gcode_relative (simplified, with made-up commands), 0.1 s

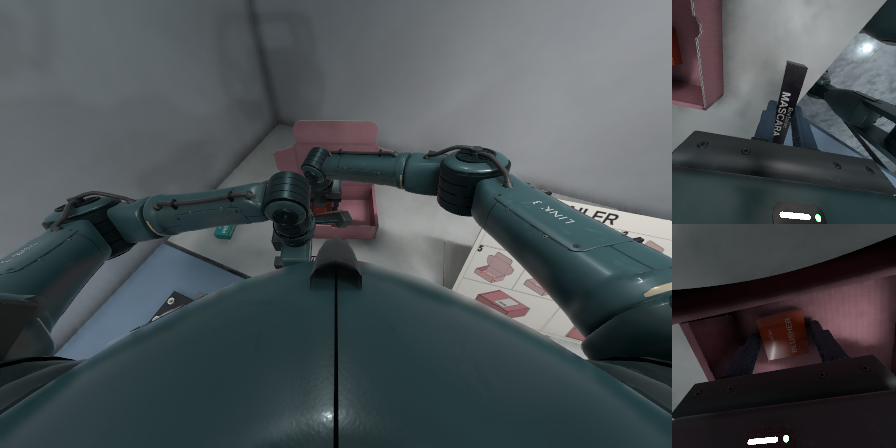R 534 42 23, 21 1 -98, 0 -100 0, 70. L 308 69 115, -1 0 -100, -100 0 1, 21. Base. Head 0 56. Camera 100 0 568, 56 0 -83, 0 -100 0

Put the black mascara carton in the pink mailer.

T1 G91 G1 X0.0 Y0.0 Z2.5
T2 G91 G1 X0.0 Y0.0 Z0.0 A0.0 B0.0 C0.0 S19.4
